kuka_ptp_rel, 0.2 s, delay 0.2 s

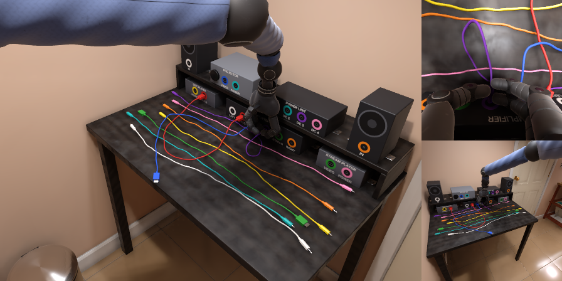R joints 67 76 -97 58 -57 11 39, 604 -962 32, 9 -1 -100, 80 59 7, 1, tips 0 -14 159, 15 7 160, -15 11 160. Torso joints 829. Base. Camera -411 -650 775, 80 -10 -60, -12 -99 1

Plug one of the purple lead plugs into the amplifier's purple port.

PTP_REL {A1 0.01, A2 -0.75, A3 -0.10, A4 -1.65, A5 -0.17, A6 0.63, A7 -0.72}
GRIP(0.0)
